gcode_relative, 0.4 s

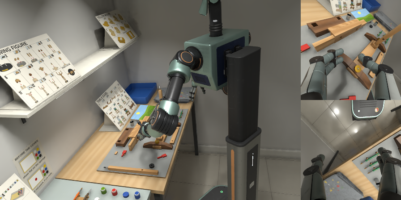R 433 -237 162, 0 0 -100, 0 100 0, 126, tips 0 -75 146, 12 74 147, -12 74 147. L 369 327 139, 68 -40 -61, -26 -91 32, 35, tips 0 27 145, 12 -26 147, -12 -26 147. Base. Camera -767 1035 992, 75 -51 -42, -62 -77 -15

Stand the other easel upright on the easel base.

T2 G91 G1 X-12.1 Y39.7 Z-8.6 A2.0 B9.3 C6.8 S35.5
